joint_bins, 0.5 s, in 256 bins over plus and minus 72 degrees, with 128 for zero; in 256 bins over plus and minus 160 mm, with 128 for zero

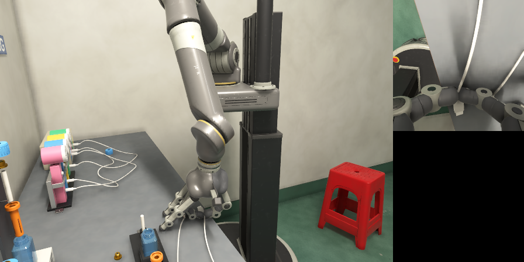R joints -59 56 23 109 144 -44 -57, 185 424 5, 9 -21 -97, 99 11 7, 0, tips 0 -12 157, 30 116 165, 0 8 160, -30 103 173. Torso joints 830. Base. Camera 234 1105 462, -6 -96 -28, -100 7 -4

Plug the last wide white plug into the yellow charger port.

130 123 131 130 131 124 127 0 128 131 126 128 125 130 128 124 125 128 127 130 128 128 128 128
